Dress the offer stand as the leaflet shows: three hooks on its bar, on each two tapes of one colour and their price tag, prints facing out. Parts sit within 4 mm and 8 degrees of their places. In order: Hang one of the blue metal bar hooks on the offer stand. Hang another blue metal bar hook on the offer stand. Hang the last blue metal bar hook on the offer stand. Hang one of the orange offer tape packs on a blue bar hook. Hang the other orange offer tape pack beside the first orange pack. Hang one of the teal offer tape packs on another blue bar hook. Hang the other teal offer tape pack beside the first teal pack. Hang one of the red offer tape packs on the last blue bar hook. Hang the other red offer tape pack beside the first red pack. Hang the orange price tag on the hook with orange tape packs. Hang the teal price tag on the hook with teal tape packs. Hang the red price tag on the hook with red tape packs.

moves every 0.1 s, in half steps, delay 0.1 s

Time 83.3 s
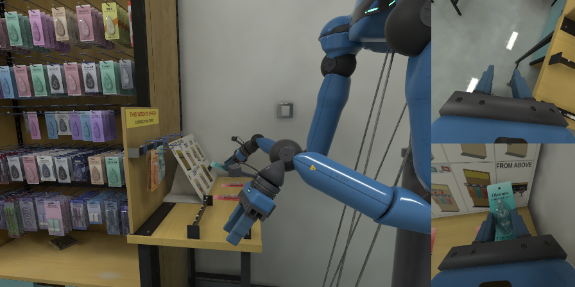C509 R510584566426560531521476595036e598558485 L506582381443582495491500600040e610559355

R459460404513496528500
R462464403510494529500
R464466400508492529500
R465466399506492531500
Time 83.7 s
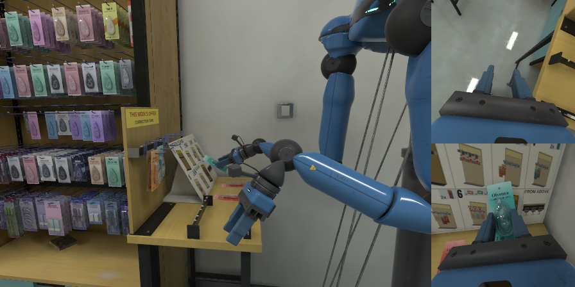C509 R501575545415540534523472593036e607560471 L506582381443582495491500600040e610559355

R468470398505492529500
R469470397502490527500
R468472396500490526500
R469472394499488527500
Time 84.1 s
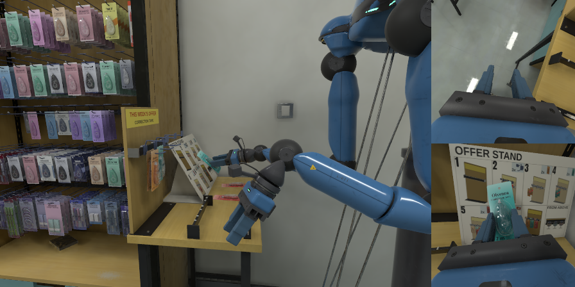C509 R494568523406520529524474594036e616560464 L506582381443582495491500600040e610559355

R471474395498488529500
R471474395496488528500
R470476392496488525500
R469476391494488523500
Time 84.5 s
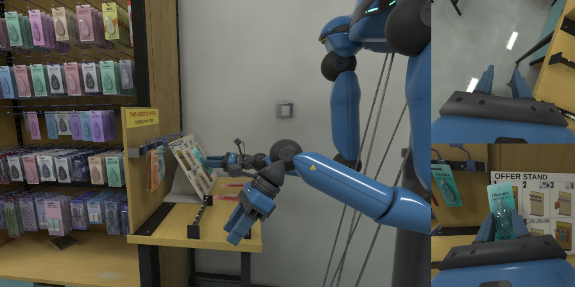C509 R488563503403502522521479596036e621560465 L506582381443582495491500600040e610559355

R467476390491486524500
R466476392491486524500
R465476393491488524500
R463478399490492523500
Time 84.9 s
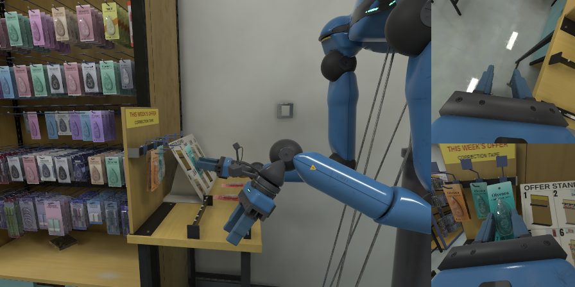C509 R480558477402483513515489598036e618560468 L506582381443582495491500600040e610559355

R462484419489496520500
R463488443490500515500
R475492470494502511500
R485498490496502505500
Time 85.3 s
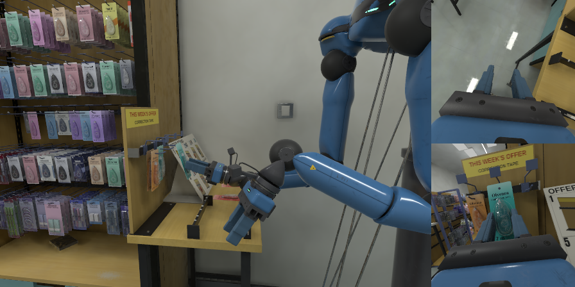C509 R472555461405470513514498599036e606560468 L506582380443582495491500600040e610559355

R493500499
R497500500499500502500
hold
hold
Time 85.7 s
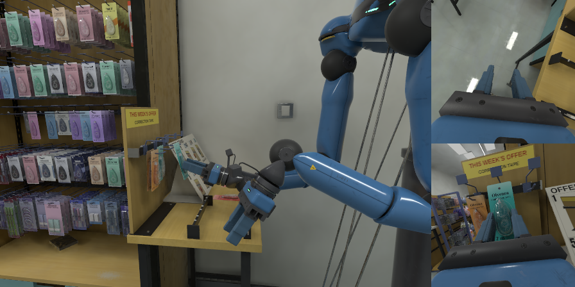C509 R470555460406469514515500599036e603560467 L506582381443582495491500600040e610559355

R500498500
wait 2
R494502501
R489504501500502500500
R489504501
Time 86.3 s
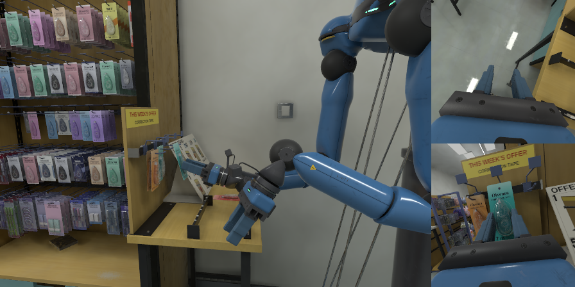C509 R469555460406469514515500599036e602560467 L506582381443582495491500600040e610559355

R489504501
R489504501502500501500
R490504503500500503500
R492504501
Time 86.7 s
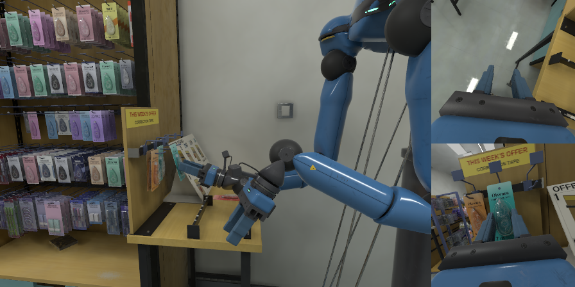C509 R467556461406468515516500599036e599560466 L506582381443582495491500600040e610559355

R492502501
hold
R497500500
hold
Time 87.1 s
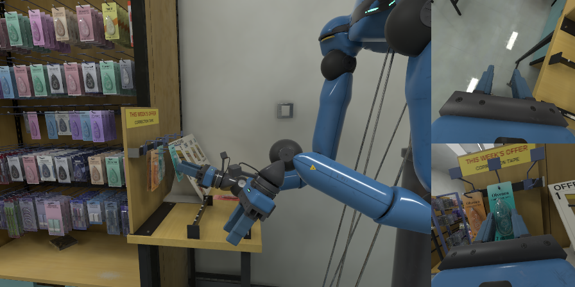C509 R465557461407468515516500599036e597560466 L506582381443582495491500600040e610559355

hold
hold
R493502502500500503500
R486504502502500507500
R483506502501500508500
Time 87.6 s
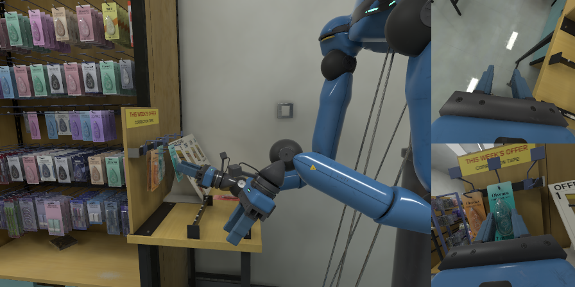C509 R465557461407467515516500599036e596559466 L506582381443582495491500600040e610559355

R483506502501500508500
R482502504501500508500
R482502504501500508500
R479502504501500511500
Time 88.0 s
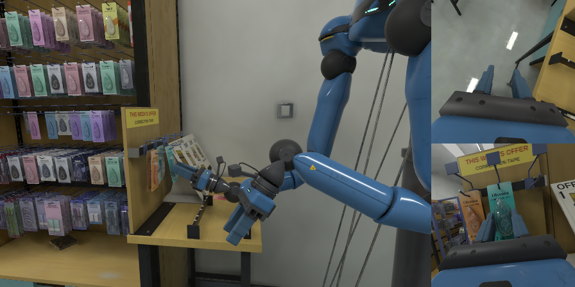C509 R461558462409461514516500599036e590558465 L506582381443582495491500600040e610559355

R479500504503500512500
R483500502503500510500
R490500500501500506500
R494500501500500503500
